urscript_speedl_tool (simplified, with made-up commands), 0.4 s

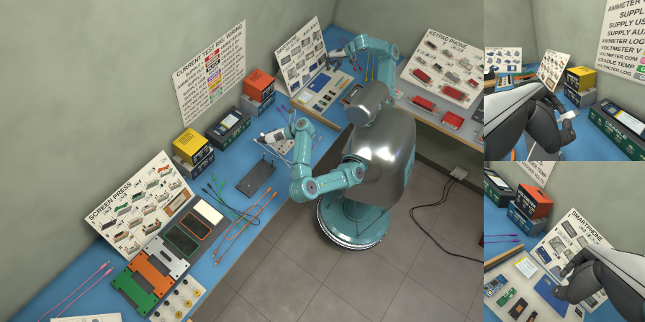R 478 1253 1379, -2 100 -3, -83 0 56, 11, tips 15 28 124, 15 65 125, 6 44 75. L 90 1256 923, -42 74 52, 80 3 60, 5, tips 18 -33 106, 18 -60 108, 6 -46 61. Base. Camera 1474, -1 85 53, 100 1 0

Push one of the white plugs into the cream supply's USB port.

right: speedl(in_tool([0.000, 0.000, 0.000, 0.00, 0.00, 0.00]), a=5)
right: rq_move(225)
right: set_thumb([0.000, 0.000, 0.000])
right: set_index([0.000, 0.000, 0.000])
right: set_middle([0.000, 0.000, 0.000])
left: speedl(in_tool([-0.029, -0.185, -0.072, 0.11, 0.03, -0.09]), a=5)
left: rq_move(255)
left: set_thumb([0.001, 0.000, 0.000])
left: set_index([0.001, 0.000, 0.000])
left: set_middle([0.000, 0.001, 0.003])
set_base([0.000, 0.000, 0.000])
